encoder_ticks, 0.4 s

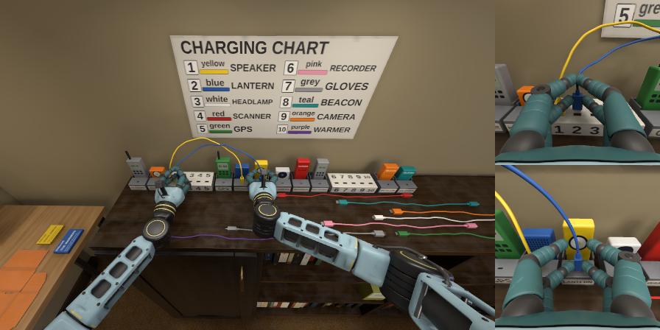R joints 42 21 -73 90 152 64 -6, 619 -46 68, 96 0 -28, 0 -100 2, 25, tips 19 -20 131, 19 21 130, -19 12 130, -19 -11 130. L joints 5 29 -26 96 108 27 11, 618 245 87, 100 1 4, 1 -100 1, 0, tips 19 3 131, 19 -6 132, -19 -13 130, -19 13 130. Torso joints 871. Base. Head 0 43. Camera 137 1 577, 73 0 -68, 0 -100 0
2523,2286,1220,3077,3783,2776,1983,25,19,-20,131,19,21,130,-19,12,130,-19,-11,130,2103,2382,1754,3141,3277,2350,2176,0,19,3,131,19,-6,132,-19,-13,130,-19,13,130,871,0,0,2048,2049,2537

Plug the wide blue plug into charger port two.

2522,2286,1220,3078,3786,2777,1982,17,19,-15,131,19,18,131,-19,14,131,-19,-14,131,2103,2382,1754,3141,3278,2350,2175,0,19,-25,110,19,35,98,-19,26,103,-19,-25,103,871,0,0,2048,2050,2537
